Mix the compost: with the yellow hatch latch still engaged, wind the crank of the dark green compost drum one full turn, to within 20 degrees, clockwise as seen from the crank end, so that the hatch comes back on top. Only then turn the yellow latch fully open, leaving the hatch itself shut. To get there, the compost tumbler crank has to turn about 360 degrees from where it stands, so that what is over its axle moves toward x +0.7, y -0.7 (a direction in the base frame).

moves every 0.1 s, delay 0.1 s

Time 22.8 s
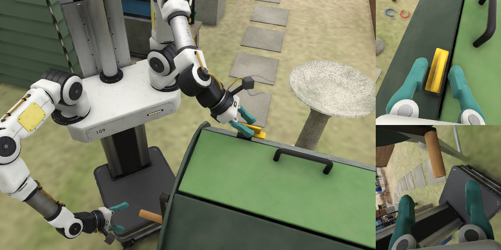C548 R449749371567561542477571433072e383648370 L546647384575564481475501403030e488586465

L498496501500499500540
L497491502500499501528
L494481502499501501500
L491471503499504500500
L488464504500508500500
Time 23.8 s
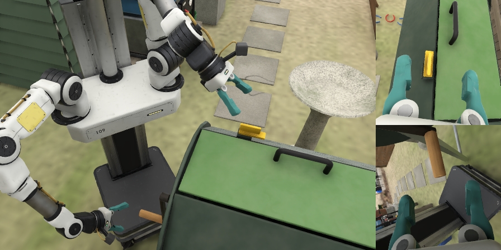C548 R448749371567561542477571433072e383648370 L537623385568564464453500412072e474586476

L498492502500505500500
L499497502
hold
hold
hold
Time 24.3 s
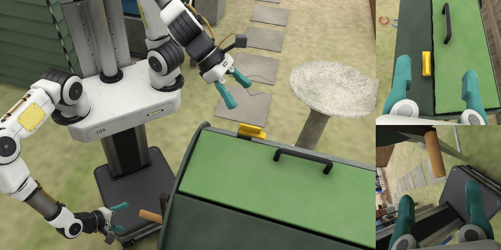C548 R449749371567561542477571433072e383648370 L536620385566564461448500415072e472587479

hold
hold
L501499502
hold
hold
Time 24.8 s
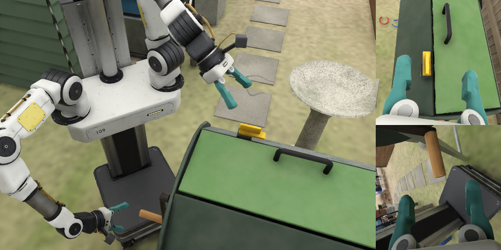C548 R448749371567561542477571433072e383648370 L536620385566564461448500414072e472587479

hold
hold
hold
hold
hold
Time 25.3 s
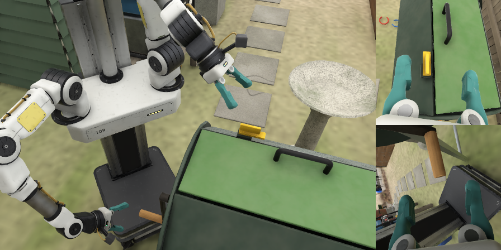C548 R448749371567561542477571433072e383648370 L536620385566564461448500414072e472587479

done
